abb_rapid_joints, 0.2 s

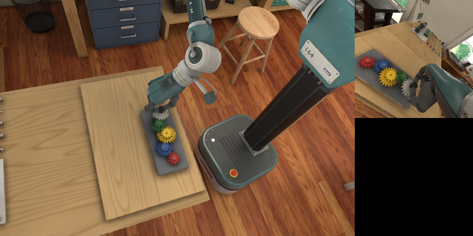R joints 100 43 -115 116 49 -69 94, 538 -106 77, -1 0 -100, 99 -13 -1, 5, tips 18 33 106, 18 60 108, 7 45 63, -10 42 56, -22 42 51. Torso joints 694. Base. Camera 761 212 771, -33 -35 -88, -87 47 14
MoveAbsJ [100.1,43.0,-115.1,116.3,49.2,-68.6,93.6], vmax, fine, tool0;
g_MoveTo 4.9;
Set_thumb [17.6,32.7,106.2];
Set_index [18.1,59.7,107.9];
Set_middle [6.7,45.4,63.1];
Set_ring [-9.9,41.9,56.0];
Set_little [-21.7,41.6,50.6];
Set_torso [694.1];
Set_base [0.0,0.0,0.0];

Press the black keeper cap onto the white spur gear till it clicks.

MoveAbsJ [100.0,43.0,-115.1,116.4,49.0,-68.6,93.8], vmax, fine, tool0;
g_MoveTo 0.0;
Set_thumb [18.4,41.2,102.3];
Set_index [20.0,49.8,102.2];
Set_middle [6.7,45.0,63.4];
Set_ring [-10.0,42.1,55.9];
Set_little [-21.0,40.8,51.1];
